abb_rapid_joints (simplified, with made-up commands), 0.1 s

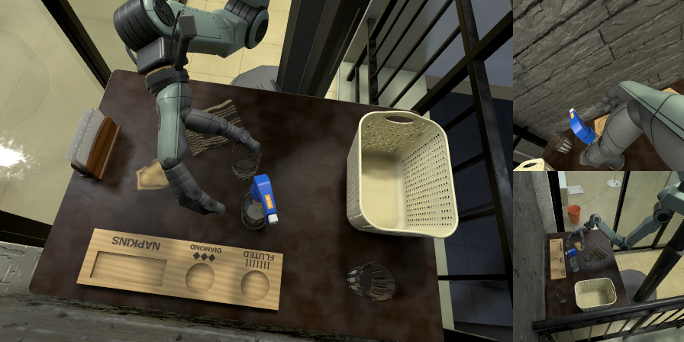R joints -29 19 113 47 -85 40, 454 452 970, -52 71 -47, 84 52 -13, 98, tips 19 -3 149, 27 114 150, 5 114 150, -17 115 146. Torso joints 538. Base. Camera 519 597 1401, -22 -29 -93, -87 49 6
MoveAbsJ [-28.8,18.7,113.0,47.1,-85.5,40.1], v10, fine, tool0;
g_MoveTo 97.8;
Set_thumb [19.1,-2.6,148.7];
Set_index [27.3,114.2,149.9];
Set_middle [5.2,114.3,150.0];
Set_ring [-16.7,114.8,145.8];
Set_torso [537.6];
Set_base [0.0,0.0,0.0];

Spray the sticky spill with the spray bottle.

MoveAbsJ [-26.7,23.1,103.5,56.2,-87.5,31.9], v400, fine, tool0;
g_MoveTo 97.4;
Set_thumb [19.2,-2.5,148.7];
Set_index [27.2,113.6,149.9];
Set_middle [5.2,113.7,150.0];
Set_ring [-16.6,114.4,145.8];
